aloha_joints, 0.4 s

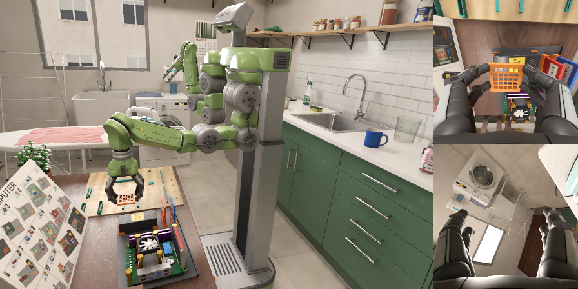R joints 72 -4 96 75 115 154 -5, 222 -631 1230, 24 -75 -62, 74 56 -39, 126, tips 18 -74 147, 18 74 147, -18 74 147, -18 -74 147. L joints 10 -8 91 27 57 -143 46, 520 274 891, 0 -1 -100, -100 -1 0, 53, tips 18 35 146, 18 -35 146, -18 -35 146, -18 34 146. Torso joints 638. Base. Camera 464 1116 1381, -28 -90 -34, -96 29 4
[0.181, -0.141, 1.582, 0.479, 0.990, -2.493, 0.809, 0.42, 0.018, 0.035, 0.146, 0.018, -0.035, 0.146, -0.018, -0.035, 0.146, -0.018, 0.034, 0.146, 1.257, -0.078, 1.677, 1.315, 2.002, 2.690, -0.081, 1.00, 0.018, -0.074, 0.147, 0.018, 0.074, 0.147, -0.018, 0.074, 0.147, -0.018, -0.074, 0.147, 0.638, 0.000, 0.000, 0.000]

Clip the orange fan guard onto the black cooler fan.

[0.413, -0.131, 1.556, 0.505, 0.984, -2.502, 0.611, 0.31, 0.018, 0.007, 0.137, 0.018, 0.006, 0.131, -0.018, 0.006, 0.131, -0.018, -0.006, 0.130, 1.256, -0.078, 1.677, 1.315, 2.001, 2.690, -0.081, 1.00, 0.018, -0.074, 0.147, 0.018, 0.074, 0.147, -0.018, 0.074, 0.147, -0.018, -0.074, 0.147, 0.638, 0.000, 0.000, 0.000]
